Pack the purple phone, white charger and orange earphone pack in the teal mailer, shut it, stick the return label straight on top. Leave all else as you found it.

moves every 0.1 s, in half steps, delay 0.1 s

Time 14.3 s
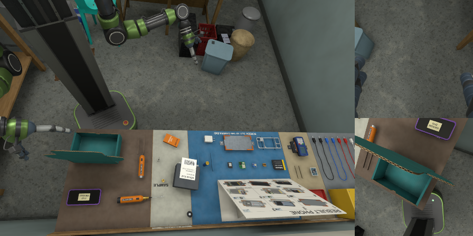C565 R400673291534593488417524450126t500411637i512587638m488587638e345657368 L553695446559581506492513401126t500575645i512426647m488426647e445657429

B504488510
hold
hold
hold
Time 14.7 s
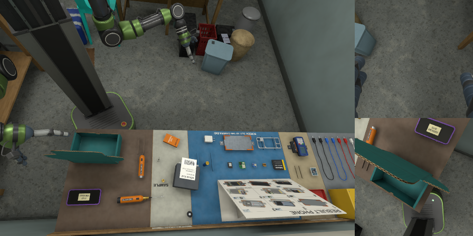C565 R400673289535593489418524448126t500411637i512587638m488587638e342657362 L550695447559581507494513401126t500575645i512426647m488426647e440657426

hold
hold
hold
R503486480498502499500
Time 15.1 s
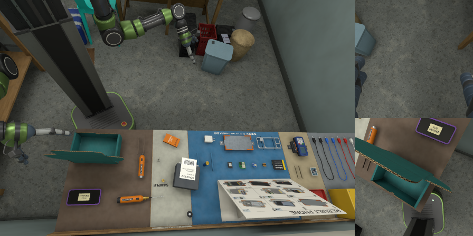C565 R401672289534593489418524448126t500411637i512587638m488587638e342657362 L550695448558581507494513401126t500575645i512426647m488426647e440657426

R511474460497504498500
R523468432493512496500
R532474409490520496500
R537504398490530501500
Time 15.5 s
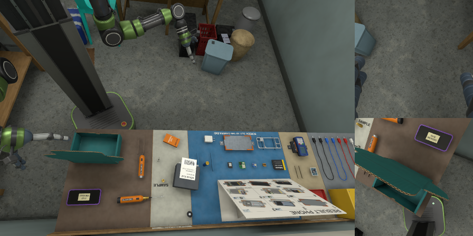C565 R403669282535593486416524451126t500411637i512587638m488587638e343657357 L550695447558581507494513401126t500575645i512426647m488426647e440657426

R540536396494536506500
R537570405501538510500
R535592416507536516500
R532610428514532520500
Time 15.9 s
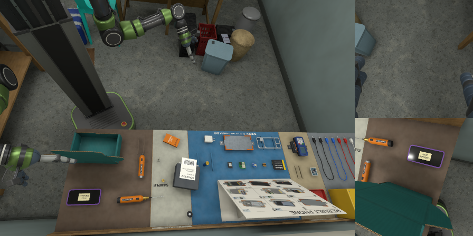C565 R409673268530593479409521464126t500411637i512587638m488587638e347656348 L550695447558581507494513401126t500575645i512426647m488426647e440657426

R530618436520530521500
R527624441523528524500
R525624445528526524500
R521620450528524524500
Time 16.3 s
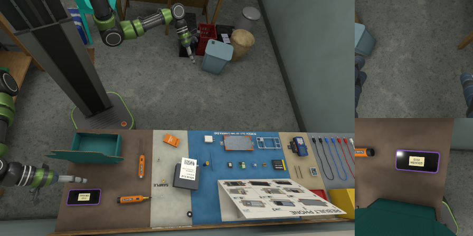C565 R414693255514598486402512483126t500411637i512587638m488587638e352654340 L550695447558581507494513401126t500575645i512426647m488426647e440657426

R518610455524520522500
R513588463518516516500
R510564473512514512500
R505538484
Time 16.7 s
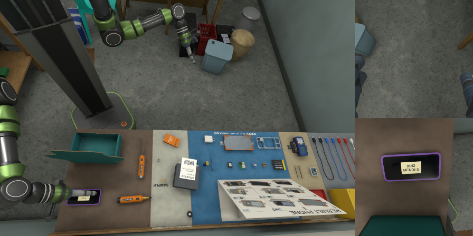C565 R417710248502600498400502495126t500411637i512587638m488587638e359648327 L550695447558581507494513401126t500575645i512426647m488426647e440657426

hold
hold
R497500501500500500500
hold
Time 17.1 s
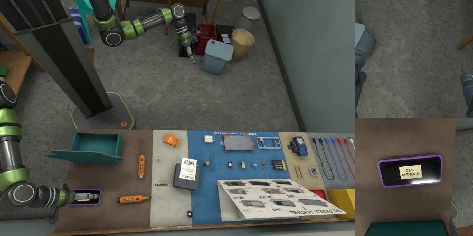C565 R418714247500600500400500498126t500411637i512587638m488587638e361646324 L550695447558581507494513401126t500575645i512426647m488426647e440657426

hold
R500524500
R503550499
R504576500
R504586500
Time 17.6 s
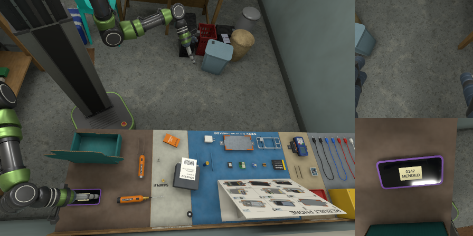C565 R418717247500600500400500498126t500411637i512587638m488587638e362645323 L550695447558581507494513401126t500575645i512426647m488426647e440657426

R503586499
R503578499
R500566500
R499552502
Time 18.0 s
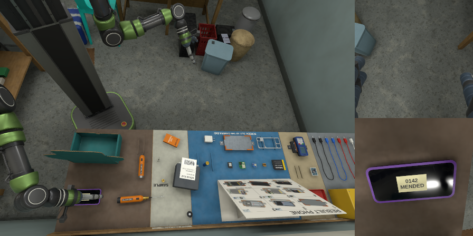C565 R419730246500600500400500498126t500411637i512587638m488587638e365642318 L550695447558581507494513401126t500575645i512426647m488426647e440657426

R496534502
hold
hold
hold
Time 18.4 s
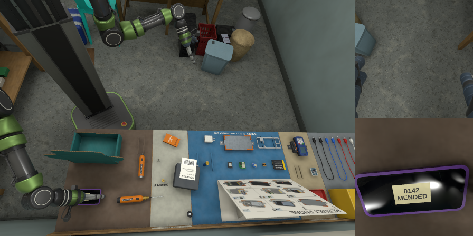C565 R419737247500600500400500498126t500411637i512587638m488587638e367638313 L550695447558581507494513401126t500575645i512426647m488426647e440657426

hold
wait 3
R500498500
hold
hold
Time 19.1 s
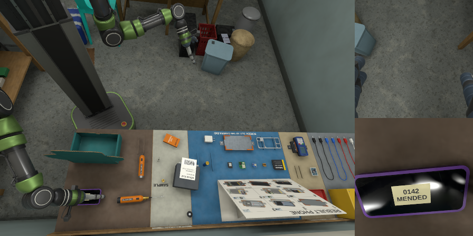C565 R419737246500600500400500498126t500411637i512587638m488587638e367638313 L550695447558581507494513401126t500575645i512426647m488426647e440657426

hold
R499498502
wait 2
Rt500504503i500496503m500496503
hold
Ri500496503m500496503
Rt500504503i500495503m500495503
